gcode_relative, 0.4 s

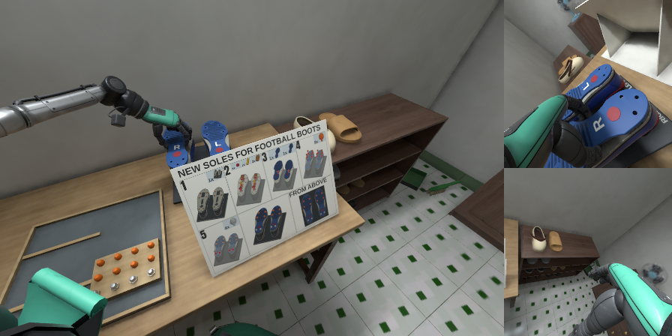R 480 -334 551, 0 0 -100, 100 0 0, 96, tips 15 -12 123, 21 106 124, 4 106 125, -13 107 122, -28 104 102. L 533 467 159, 8 4 -100, -59 81 -1, 51, tips 15 -14 125, 24 -78 125, 6 -82 125, -10 -42 56, -22 -42 51. Base. Head 20 39. Camera 127 30 556, 66 27 -70, 34 -94 -4

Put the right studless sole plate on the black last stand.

T2 G91 G1 X0.3 Y-1.4 Z-7.2 A0.0 B0.0 C0.0 S36.4
